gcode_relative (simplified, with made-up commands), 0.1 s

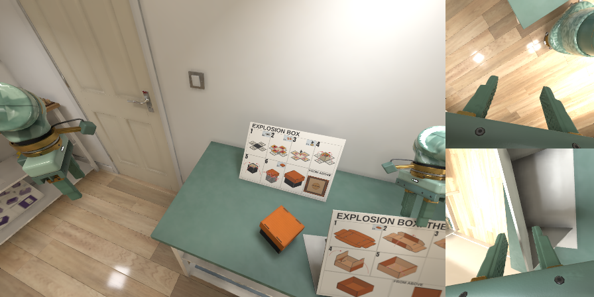R 347 -537 1067, -49 7 -87, 86 -11 -49, 36. L 382 360 1182, -1 0 -100, -90 -43 1, 60. Base. Camera 110 -2 1536, 75 -1 -66, -1 -100 0

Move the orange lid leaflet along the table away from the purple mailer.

T1 G91 G1 X4.5 Y-0.4 Z19.9
